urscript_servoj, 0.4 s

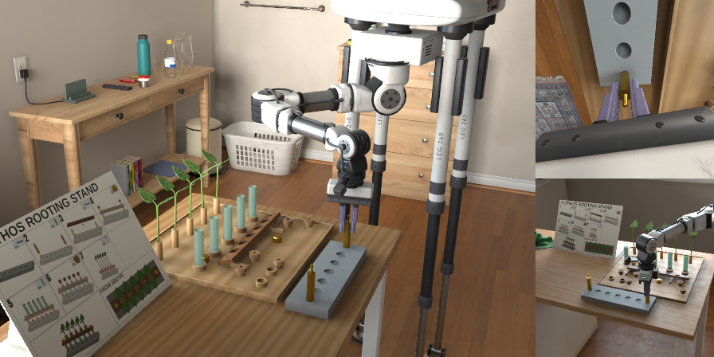R joints 49 87 -94 122 85 -89 -126, 639 85 84, 0 0 -100, 33 -94 0, 16. Torso joints 663. Base. Camera 2021 689 775, -80 -49 -35, -53 85 2
servoj([0.8574, 1.5155, -1.6387, 2.1330, 1.4868, -1.5451, -2.1978])
rq_move(218)
set_torso([0.663])
set_base([0.000, 0.000, 0.0000])

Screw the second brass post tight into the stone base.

servoj([0.8570, 1.5034, -1.6177, 2.1357, 1.4888, -1.5698, -1.2100])
rq_move(255)
set_torso([0.657])
